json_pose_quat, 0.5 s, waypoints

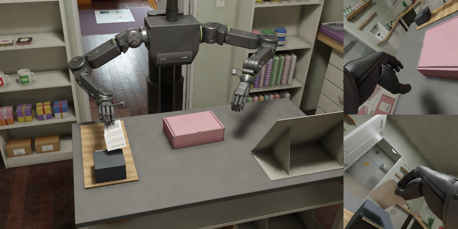R 604 -379 187, 85 1 -53, 53 1 85, 0, tips 13 36 104, 18 45 105, 3 43 105, -10 39 101, -23 42 92. L 546 187 163, 12 -11 -99, -73 67 -16, 44, tips 13 -11 104, 18 -67 105, 4 -67 105, -11 -68 102, -23 -70 92. Base. Camera 1842 -432 975, -83 20 -52, 23 97 1
{"right": {"position": [0.604, -0.379, 0.187], "rotation": [0.342, 0.614, 0.624, 0.343], "gripper": 0.000, "thumb": [0.013, 0.036, 0.104], "index": [0.018, 0.045, 0.105], "middle": [0.003, 0.043, 0.105], "ring": [-0.010, 0.039, 0.101], "little": [-0.023, 0.042, 0.092]}, "left": {"position": [0.546, 0.187, 0.163], "rotation": [0.033, -0.400, 0.913, -0.072], "gripper": 0.044, "thumb": [0.013, -0.011, 0.104], "index": [0.018, -0.067, 0.105], "middle": [0.004, -0.067, 0.105], "ring": [-0.011, -0.068, 0.102], "little": [-0.023, -0.070, 0.092]}, "base": [0.000, 0.000, 0.000]}

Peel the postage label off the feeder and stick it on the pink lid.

{"right": {"position": [0.567, -0.246, 0.193], "rotation": [0.339, 0.612, 0.625, 0.346], "thumb": [0.014, 0.048, 0.098], "index": [0.017, 0.039, 0.102], "middle": [0.003, 0.039, 0.103]}, "left": {"position": [0.544, 0.170, 0.160], "rotation": [0.022, -0.304, 0.951, -0.048], "gripper": 0.045, "thumb": [0.013, -0.010, 0.104], "index": [0.018, -0.066, 0.106], "ring": [-0.011, -0.067, 0.102], "little": [-0.023, -0.069, 0.092]}}
